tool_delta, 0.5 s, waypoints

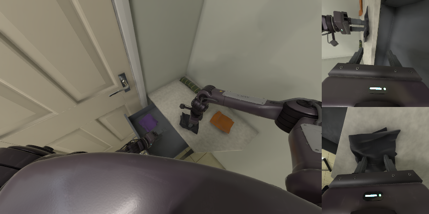R 204 672 309, 0 100 0, 32 0 95, 50. L 10 668 230, 76 34 56, -28 94 -20, 70. Base. Head 9 57. Camera 1487, 0 84 54, 100 0 0

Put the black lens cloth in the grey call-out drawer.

R519507502500500465500 L500500500499500500500 B500500500
